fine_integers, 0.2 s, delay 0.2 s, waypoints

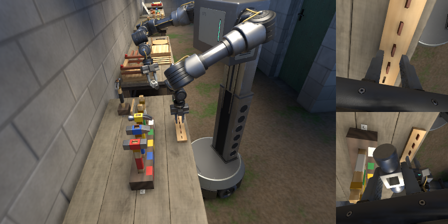R 415 -173 275, -3 41 -91, -100 -9 0, 32. L 328 25 74, 0 0 -100, -95 30 0, 29. Base. Camera 714 841 818, -29 -75 -59, -92 39 -5
41512,-17342,27504,-20829,19076,4405,3182,32824,2538,7389,-18544,25334,-39,2929,0,0,0

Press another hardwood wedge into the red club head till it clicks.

46425,-13268,31576,-25098,14233,5302,1,32532,2607,6477,-18100,25654,-35,2929,-1,0,0
